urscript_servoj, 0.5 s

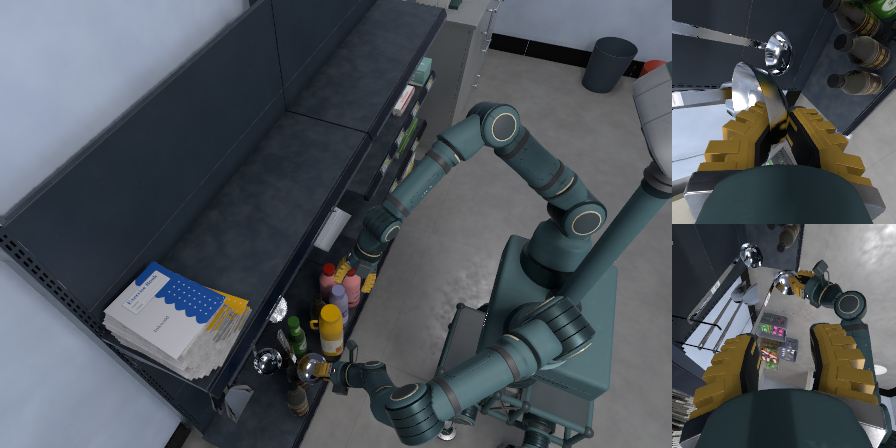R joints -24 50 19 92 143 -34 140, 532 207 994, 21 37 -90, -94 -18 -30, 47. L joints 53 73 20 103 -18 -48 56, 571 348 651, 82 8 -56, -54 -20 -82, 2. Torso joints 79. Camera 311 744 1974, 27 -56 -79, -91 -41 -2
servoj([-0.4214, 0.8674, 0.3365, 1.6036, 2.4879, -0.5936, 2.4378]) # right
rq_move(118) # right
servoj([0.9215, 1.2750, 0.3478, 1.8029, -0.3137, -0.8363, 0.9797]) # left
rq_move(248) # left
set_torso([0.079])

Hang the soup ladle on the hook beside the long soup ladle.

servoj([-0.6001, 0.9017, 0.2697, 1.4813, 2.4237, -0.6146, 2.5682]) # right
rq_move(123) # right
servoj([0.8992, 1.4230, 0.2751, 1.5711, -0.4864, -0.7344, 0.9439]) # left
rq_move(255) # left
